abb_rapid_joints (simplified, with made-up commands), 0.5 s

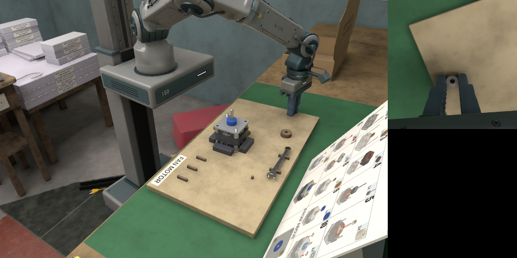R joints 26 64 61 104 -68 58 -111, 553 134 33, 0 0 -100, -9 -100 0, 15. Torso joints 528. Camera 890 -704 545, -57 61 -55, 75 65 -5
MoveAbsJ [26.3,64.0,61.1,103.8,-67.8,58.3,-110.7], v10, fine, tool0;
g_MoveTo 15.1;
Set_torso [528.1];

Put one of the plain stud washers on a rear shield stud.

MoveAbsJ [40.3,56.7,65.2,114.8,-65.0,57.0,-109.4], v200, fine, tool0;
g_MoveTo 11.1;
